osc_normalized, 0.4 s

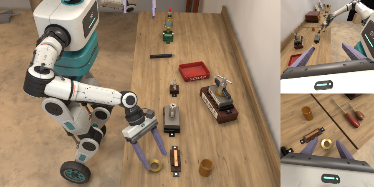R 539 -526 53, 49 -34 -80, -57 -82 0, 80. L 353 109 304, 17 -87 -47, -96 -25 14, 128. Base. Camera 589 -1143 979, -13 71 -69, 98 19 1

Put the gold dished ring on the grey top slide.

[0.000, -0.004, -0.032, 0.000, -0.001, -0.016, -0.25, 0.000, 0.000, 0.000, 0.000, 0.000, 0.000, -1.00, 0.000, 0.000, 0.000]
